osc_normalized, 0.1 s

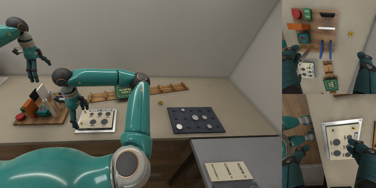R 370 14 117, -2 -3 -100, 100 -6 -2, 101, tips 0 -61 146, 12 57 146, -12 57 147. L 608 261 219, 0 0 -100, 100 0 0, 126, tips 0 83 140, 12 -82 142, -12 -82 142. Base. Camera -32 -229 651, 72 -9 -68, -6 -100 6

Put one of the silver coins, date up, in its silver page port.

[-0.001, -0.145, 0.000, 0.002, -0.003, -0.051, -0.34, 0.000, 0.014, -0.001, 0.000, -0.027, -0.002, 0.000, -0.028, -0.001, 0.000, 0.000, 0.000, 0.000, 0.000, 0.000, -0.99, 0.000, 0.000, 0.000, 0.000, 0.000, 0.000, 0.000, 0.000, 0.000, 0.000, 0.000, 0.000]
